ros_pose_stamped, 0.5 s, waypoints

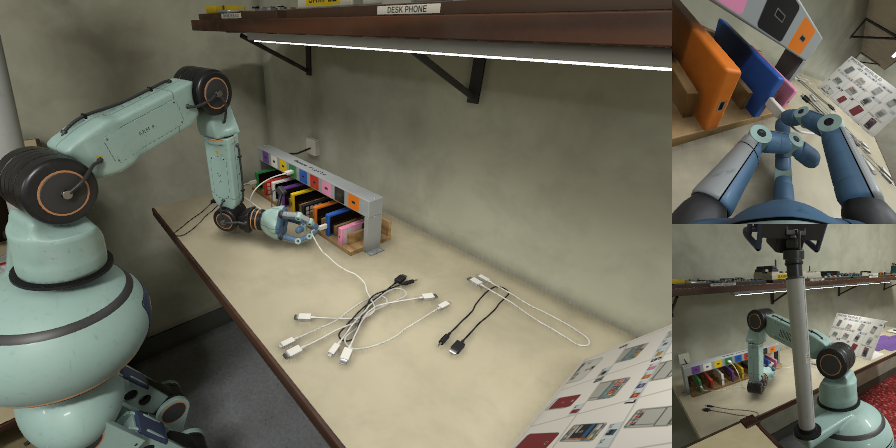R 508 -51 49, 63 -78 -3, -78 -63 7, 11, tips 0 29 102, 5 2 142, -6 2 142. Base. Camera 3 -806 536, 54 70 -46, 80 -60 1
pose: {position: {x: 0.5085, y: -0.0509, z: 0.0493}, orientation: {x: 0.657, y: -0.288, z: 0.617, w: 0.322}}
gripper: {position: 0.0105}
thumb: {thumb_x: 0.0000, thumb_y: 0.0286, thumb_z: 0.1022}
index: {index_x: 0.0047, index_y: 0.0024, index_z: 0.1419}
middle: {middle_x: -0.0057, middle_y: 0.0016, middle_z: 0.1418}
base: {forward: 0.0000, left: 0.0000, turn_left: 0.000}

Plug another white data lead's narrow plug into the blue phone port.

pose: {position: {x: 0.5142, y: -0.0508, z: 0.0492}, orientation: {x: 0.658, y: -0.287, z: 0.618, w: 0.320}}
gripper: {position: 0.0145}
thumb: {thumb_x: 0.0000, thumb_y: 0.0287, thumb_z: 0.1021}
index: {index_x: -0.0074, index_y: -0.0039, index_z: 0.1338}
middle: {middle_x: 0.0081, middle_y: -0.0047, middle_z: 0.1326}
base: {forward: -0.0001, left: 0.0000, turn_left: 0.000}
